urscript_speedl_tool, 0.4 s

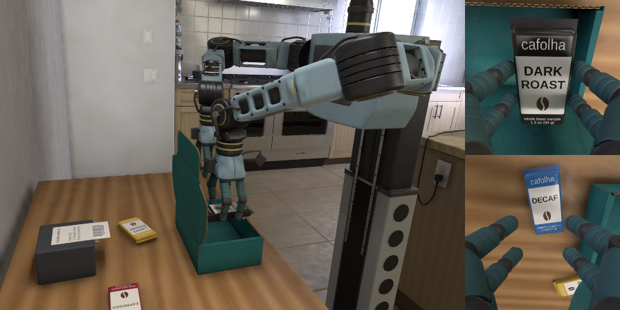R -52 355 1023, 0 100 0, 37 0 -93, 44, tips 19 -31 131, 19 29 131, -19 30 131, -19 -29 131. L 4 363 774, -1 100 0, 36 0 -93, 51, tips 19 34 131, 19 -33 131, -19 -33 131, -19 34 131. Base. Camera 484, 2 29 96, 100 -5 0

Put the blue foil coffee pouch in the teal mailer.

speedl(in_tool([0.003, 0.007, 0.072, 0.00, 0.01, -0.13]), a=5) # right
rq_move(79) # right
set_thumb([0.000, -0.015, 0.000]) # right
set_index([0.000, 0.015, 0.000]) # right
set_middle([0.000, 0.015, 0.000]) # right
set_ring([0.000, -0.015, 0.000]) # right
speedl(in_tool([0.000, 0.000, 0.000, 0.00, 0.00, 0.00]), a=5) # left
rq_move(173) # left
set_thumb([0.000, 0.000, 0.000]) # left
set_index([0.000, 0.000, 0.000]) # left
set_middle([0.000, 0.000, 0.000]) # left
set_ring([0.000, 0.000, 0.000]) # left
set_base([0.000, 0.000, 0.000])
